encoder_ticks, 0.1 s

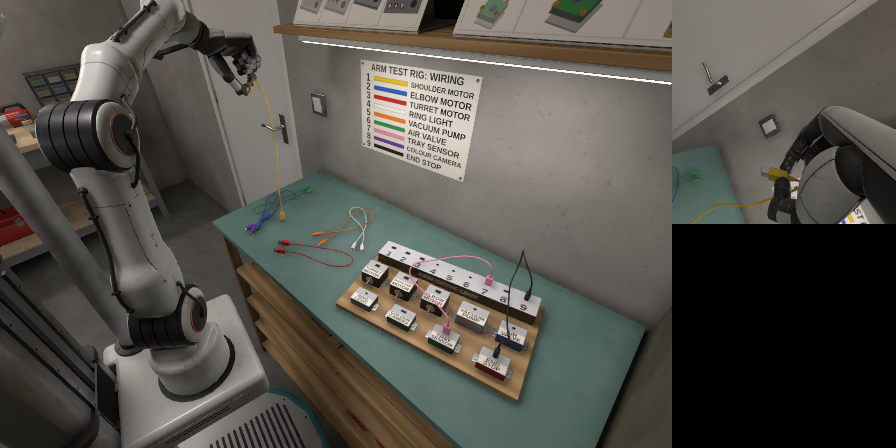R joints -61 1 77 -54 69 0, 462 466 474, 41 -10 -91, 70 67 24, 0, tips 25 52 154, 26 80 157, 9 64 88, -14 62 79, -31 60 72. Torso joints 504. Base. Camera 157 -546 731, 38 70 -60, 85 -52 -7
1358,2061,2927,1433,2832,2047,0,25,52,154,26,80,157,9,64,88,-14,62,79,-31,60,72,504,0,0,2048

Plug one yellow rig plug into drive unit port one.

1357,2050,2967,1413,2792,2107,0,26,61,150,28,70,152,9,64,89,-14,62,79,-31,60,71,504,0,0,2048
